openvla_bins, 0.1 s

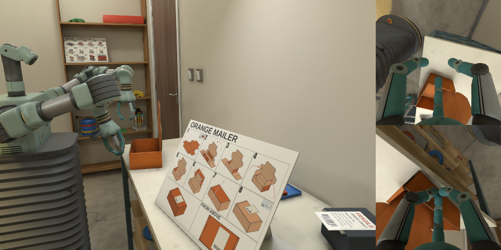R -307 121 1195, 35 90 26, -46 -8 89, 3, tips 0 -10 147, 9 5 147, -8 5 147. L -331 -43 1477, 2 98 22, 44 -21 87, 46, tips 0 31 146, 27 -15 146, -27 -16 147. Base. Camera 451, -2 -97 -23

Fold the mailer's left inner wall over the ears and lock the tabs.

130 135 128 128 129 125 6 128 128 128 128 128 128 128 128 128 128 128 128 128 128 128 84 128 128 128 128 128 128 128 128 128 128 128 128
